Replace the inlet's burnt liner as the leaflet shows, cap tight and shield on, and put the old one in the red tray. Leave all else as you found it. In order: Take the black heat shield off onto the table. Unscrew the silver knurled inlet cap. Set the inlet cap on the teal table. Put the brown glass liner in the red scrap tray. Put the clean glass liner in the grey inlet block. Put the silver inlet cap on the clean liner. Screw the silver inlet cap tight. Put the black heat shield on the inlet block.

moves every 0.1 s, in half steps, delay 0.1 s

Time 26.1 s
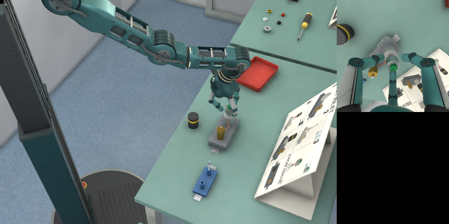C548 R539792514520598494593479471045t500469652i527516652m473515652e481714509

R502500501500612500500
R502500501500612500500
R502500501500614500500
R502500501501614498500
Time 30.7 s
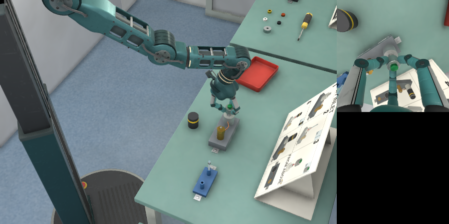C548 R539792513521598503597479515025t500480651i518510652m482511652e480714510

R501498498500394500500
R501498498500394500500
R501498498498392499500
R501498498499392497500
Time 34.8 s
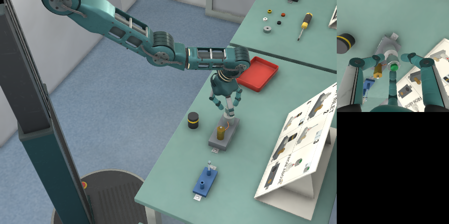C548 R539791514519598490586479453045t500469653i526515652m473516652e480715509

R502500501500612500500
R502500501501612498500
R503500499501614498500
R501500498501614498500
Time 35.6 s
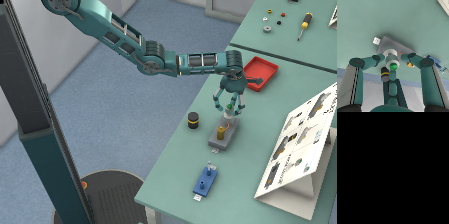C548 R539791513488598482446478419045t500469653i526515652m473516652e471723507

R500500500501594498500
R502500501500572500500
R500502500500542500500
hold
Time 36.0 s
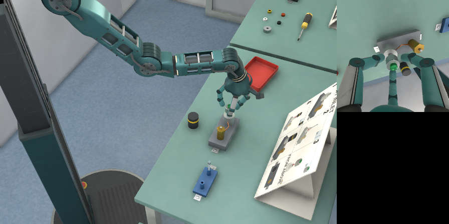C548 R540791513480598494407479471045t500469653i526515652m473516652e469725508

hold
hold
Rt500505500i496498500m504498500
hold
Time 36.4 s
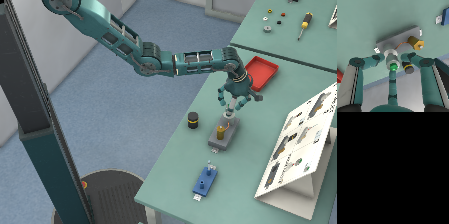C548 R540791513480598495405479477043t500470653i526515652m474515652e469725509

Rt500505500i496497500m504498500
Rt500505500i496497500m504498500
Rt500505500i496498500m504498500
Rt500501500i496497500m504498500
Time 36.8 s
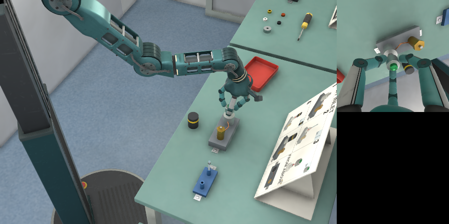C548 R540792513480598495405479477032t500476653i521512653m478513652e469725509

Ri499500500m504498500
Rm502499500
Rt500512495i487493493m511493494
Rt500521491i477487487m521488488
R500500500500488500500t500519492i479488489m519489489
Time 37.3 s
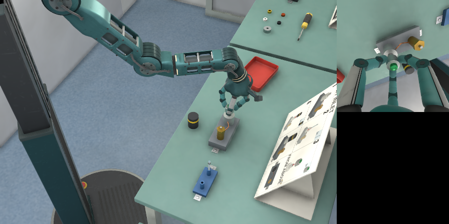C548 R540792513480598495405479477027t500477652i519511652m481511652e469725509

R497498501500466500500t500520490i477486486m521487487
R497498501500438500500t500519491
R497498503499412502500t500521490i476486485m523487486
R497498503499398502500t500523488i473484482m526485483
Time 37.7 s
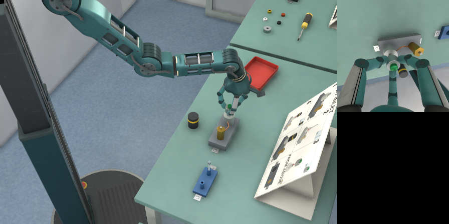C548 R540792513483598489417480449026t500478652i518511652m482510652e469725508

R495498502500392500500t500525487i470482480m528483481
R496498500500392500500t500526486i469482478m529483479
R496498500499394502500
R496498500499394502500
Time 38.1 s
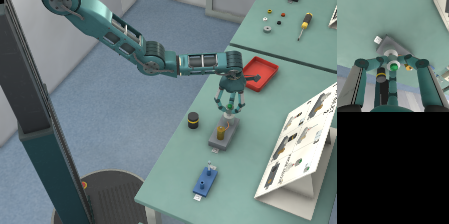C548 R539792514496598479477479405025t500479652i518511652m482510651e472723507

R496498499499394502500
R496498499499392502500
R496498499499392502500
R496498499499394502500
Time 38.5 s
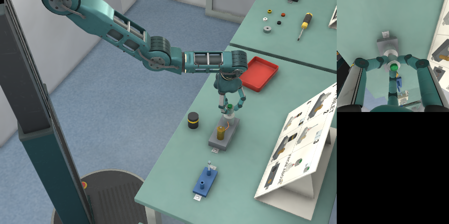C548 R539792513513598483559479422025t500479652i518511652m482510651e478717508

R497498497499394502500
R499496497500394500500
R499496497498394499500
R499498497498394499500
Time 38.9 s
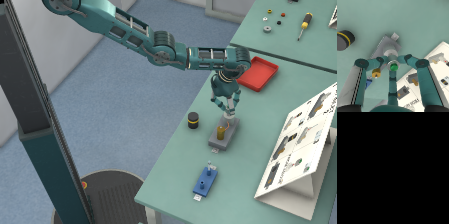C548 R539791513520598495595479477025t500479652i518511652m482510651e480714509

R499498497500392500500
R501498498500392500500
R501498498498392499500
R500498500498394499500
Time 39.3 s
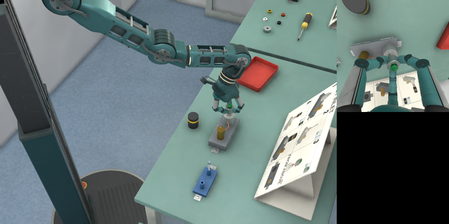C548 R539791513518598511584479551025t500479652i518511652m482510651e480714510

R500498500498394499500
R502498501500392500500
R502498501501392498500
R502498501501392498500
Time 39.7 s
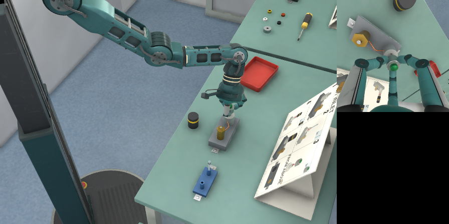C548 R540791513504598520524480595025t500479652i518510652m482510651e477717512

R501498503501392498500
R501498503501392498500
R499498502503394499500
R499498502503392499500
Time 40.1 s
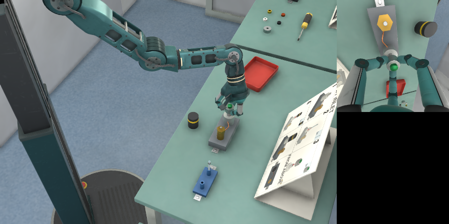C548 R540791513487598516442479579025t500479652i518510652m482510651e471723511

R499498504502392501500
R499498504501402498500
R499498502503420499500
R499498502503446499500
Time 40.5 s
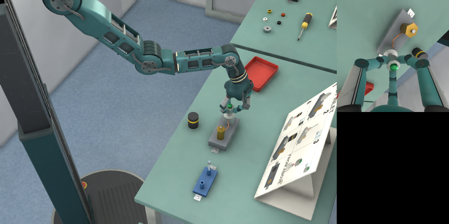C548 R540791513480598505406480528025t500479652i518510652m482510651e469725510

R497498501502474501500
hold
hold
R498498499502504501500t500520491i476485485m523487486
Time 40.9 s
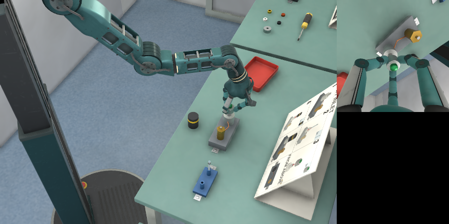C548 R540791513480598501403480511025t500479652i518510652m482510651e468725510

R498498499502506501500t500507497i491495496m509495496
R498498499502512501500t500499500i501500500m499500500
R498498499502520501500t500499500
R498498499502538501500t500499500i501501500m499500500
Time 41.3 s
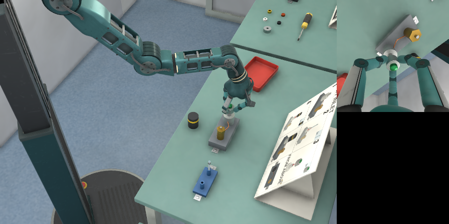C548 R540791513480598503404480519029t500476652i519511652m480512652e469725510

R498500499502556501500t500498500i502501500m499500500
R498500499502582501500t500495499i505503500m496502499
R498500499500602500500t500493499i506504500m493504499
R498498499498612499500t500494500m494503500
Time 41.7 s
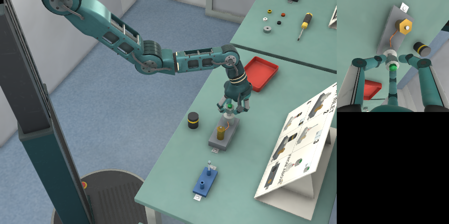C548 R539791513485598514429479567038t500471652i523513652m476514651e470724511

R498498499500614500500t500497501
R498500499500614500500t500500501
R500500500500612500500t500501500i501501500
R499500502498594499500
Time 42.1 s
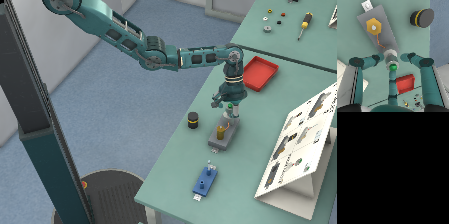C548 R539791513501598521501479598045t500469653i526515652m473516652e474720512

R497500501500572500500
R497500501500542500500
hold
hold
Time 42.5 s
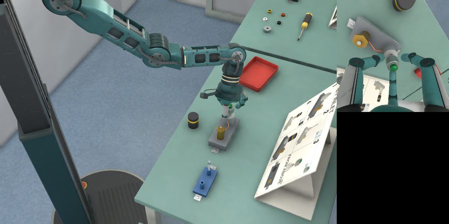C548 R539791513508598519535479592045t500469652i527515652m473516652e476719512

hold
Rt500505500i496498500m503498500
hold
Rt500505500i496498500m503498500
Rt500505500i496498500m503498500
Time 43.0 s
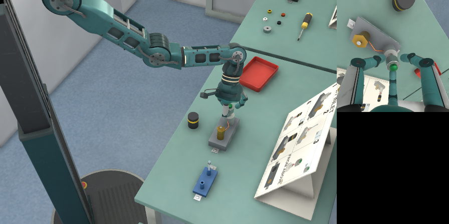C548 R539791513508598519534479592039t500473652i524514652m475514652e476718512

Rt500504500i496498500m503498500
Rt500505500i496498500m503498500
Rt500499500i496498500m503498500
Rt500499500i496498500m503498500
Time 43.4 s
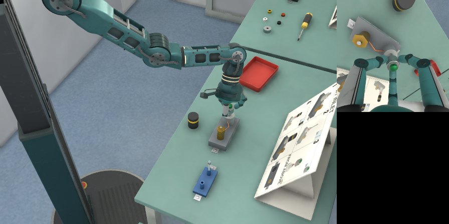C548 R539791513508598519534479592030t500477653i520512652m478513652e476718512

Rt500502500i499499500m501500500
Rt500513495i487493493m512493494
Rt500522490i476486485m524486486
Rt500527485i469482477m531482478
R502498501500488500500i470483478
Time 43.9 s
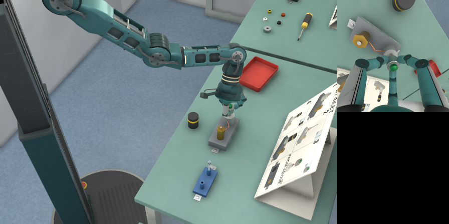C548 R539791513508598519534479592026t500479652i517510652m480511652e476718512

R502498501500466500500m530483479
R503498499502440501500m530483480
R504498500502420501500
R504498500500410500500
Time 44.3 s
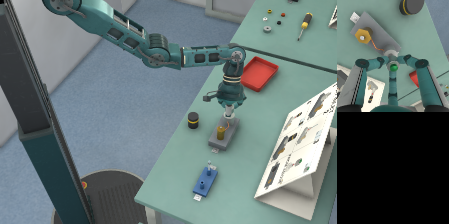C548 R539791513500598521504479598025t500480652i517510651m481511651e475720512

R504498501501406498500
R504498501501404498500
R504498501501404498500
R503496503500404500500
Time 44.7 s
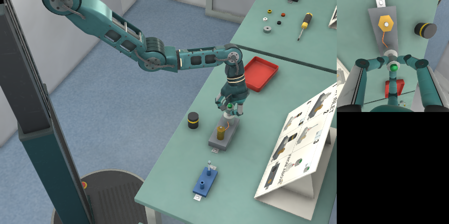C548 R540791513487598516441479578025t500480652i517510651m481511651e471723511

R501496503502406501500
R501496503502414501500
R500496500500428500500
R500496500501452498500i470484479m530484480
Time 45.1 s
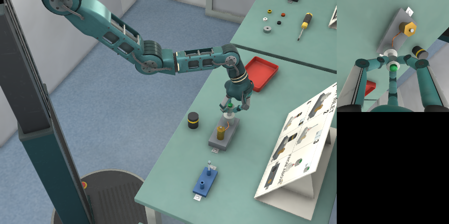C548 R540790513480598505406479526024t500480652i517510651m481511651e469724510

R498498499501478498500i470484479m530484480
R498500499i470484479m531484480
Ri470484479m531484480
Ri470484479m531484480
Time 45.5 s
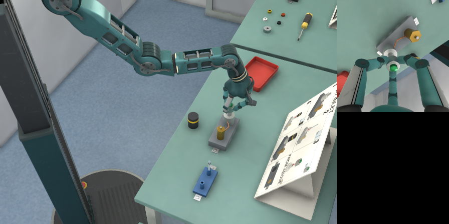C548 R540790513480598502403480511024t500480652i517510651m481511651e469725509

R500498500i470484480m531484480
R500494500i470485480m531484480
R500486500i470485480m531484480
R498480499i470485480m531484480
R494476498i470485480m531484480
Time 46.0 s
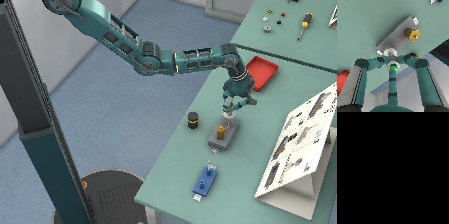C548 R540789513480598502403480511024t500480652i517510651m481511651e469725509

R488476493500504500500i470485480m531484480
R468480483500514500500i470485480m531485480
R437492468499524497500i470485480m531485480
R416500457499532497500i470485480m531485480
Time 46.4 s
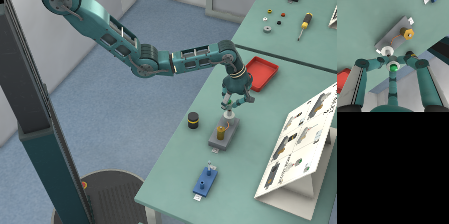C548 R537784511480598503403480515024t500480652i517510651m481511651e465728509

R405504453499534497500i470485480m531485480
R405504451499536497500i470485480m531485480
R405506451499536497500i470485480m531485480
R411510453499536497500i470485480m531485480
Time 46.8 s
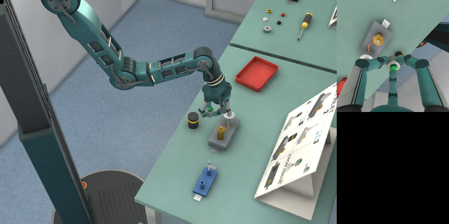C548 R516784501486599508411484542024t500480652i517510651m481511651e441739505

R418516458498532499500i470486480m531485480
R430528465500526500500i470486480m531485480
R448542475500520500500i470486480m531485480
R466560482500512500500i470486480m531485480
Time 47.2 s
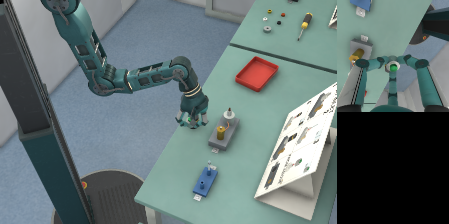C548 R499789493489599511422485560024t500480652i517510651m481511651e426742505

R484576491499506502500i470486480m531485480
R494584498i469486480m531485480
R500582500i469486480m531485480
R500566500i469486480m531485480
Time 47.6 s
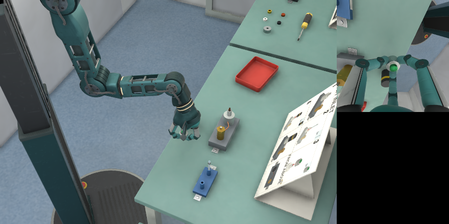C548 R496805491489599511424484563024t500480652i517510651m481511651e424743505

R500544500i469486480m532486480
R500526500i469486480m532486480
R500512500i469486480m532486480
R500506500i469486480m532486480
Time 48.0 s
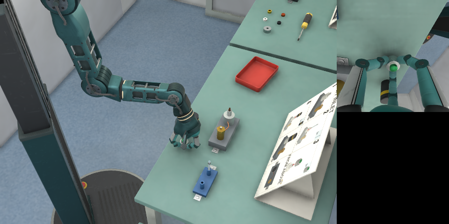C548 R496814491489599511424484563024t500480652i517510651m481511651e425743505

Ri469487480m532486480
Ri469487480m532486480
Ri469487480m532486480
Ri469487480m532486480
Rt500513494i483493492m517492492
Rt500500499i499500500m501500500
Rt500499500i501500500m499500500
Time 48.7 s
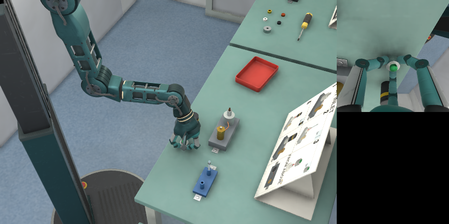C548 R496815491489599511424485563025t500479652i517510652m480511651e425743505

Rt500499500i501501500m499501500
Rt500499500i501501500m499501500
Rt500498500i502501500m498501500
Rt500494500i505503500m496503500
Rt500495500
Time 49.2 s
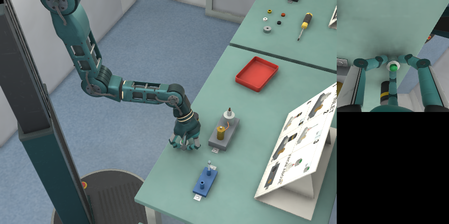C548 R496814491489599511424485563034t500475652i521512652m477513652e425743505

Rm498501500
hold
R500496500i501501500
R500488500
R502472501
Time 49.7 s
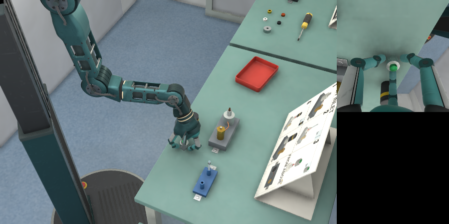C548 R496814491489599511424485563040t500472652i524514652m475515652e425743505

R504454501
R512436507499502497500
R526420515497504497500
R540412523496506499500
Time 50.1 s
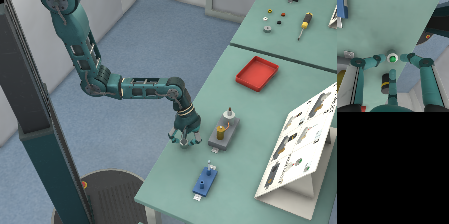C548 R497805492490599510424486564041t500472652i525514652m475515652e424743505

R552414527496506499500
R563428532496508499500
R573450538494510498500
R583470544493512495500
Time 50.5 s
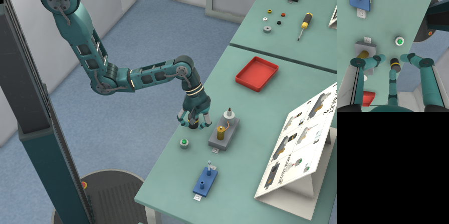C548 R510786498493599507428490569041t500472652i525514652m475515652e439740506

R592486550493512495500
R594496551493512495500
R594500551494512493500
R578500542494510493500
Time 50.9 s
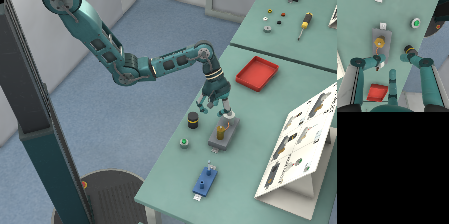C548 R527784507496600503433495574041t500472652i525514652m475515652e452735510

R553500528496508494500
R529500514
R510498506
hold
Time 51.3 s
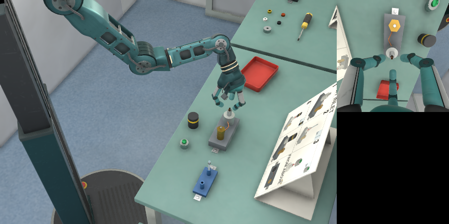C548 R539784513499600500438499578041t500472652i525514652m475515652e464728515

R498500499
hold
hold
R500504500t500502500i498499500m501499500
